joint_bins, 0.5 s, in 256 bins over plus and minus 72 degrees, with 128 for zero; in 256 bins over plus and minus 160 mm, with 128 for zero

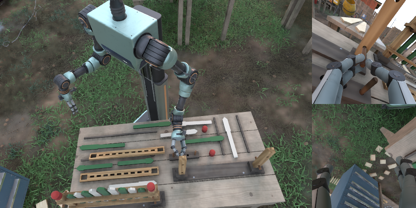R joints -6 9 109 1 -92 -90, 427 -309 179, 20 -14 -97, -2 99 -14, 126, tips 0 -75 146, 12 74 147, -12 74 147. L joints -39 10 69 -122 -57 -82, 194 471 90, 73 66 -17, 65 -59 47, 1, tips 0 11 145, 12 -7 146, -12 -7 146. Torso joints 873. Base. Camera 576 738 1323, -38 -42 -82, -65 75 -8

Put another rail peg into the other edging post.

128 128 128 128 128 128 255 128 128 128 128 128 128 128 128 128 130 130 127 130 130 128 0 128 128 128 128 128 128 128 128 128 128 128 128 128
